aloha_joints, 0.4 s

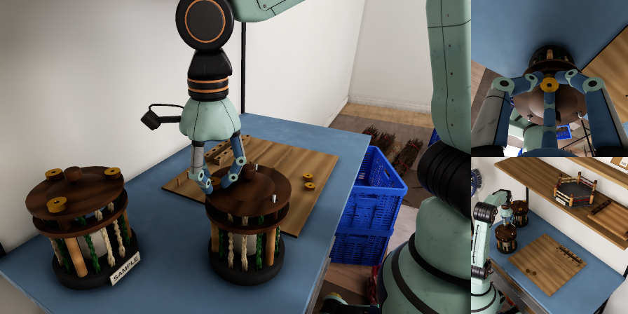R joints -33 2 104 -7 65 120, 346 217 992, 0 0 -100, 10 -99 0, 20, tips 0 -18 146, 16 8 146, -16 9 146. Torso joints 154. Base. Camera 103 558 1258, 44 -77 -47, -87 -50 0
[-0.582, 0.036, 1.816, -0.115, 1.128, 2.089, 0.14, 0.000, -0.018, 0.146, 0.016, 0.008, 0.146, -0.016, 0.009, 0.146, 0.154, 0.000, 0.000, 0.000]

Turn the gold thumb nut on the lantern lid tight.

[-0.585, 0.033, 1.820, -0.121, 1.124, 2.923, 0.15, 0.000, -0.020, 0.146, 0.018, 0.009, 0.146, -0.018, 0.010, 0.147, 0.154, 0.000, 0.000, 0.000]
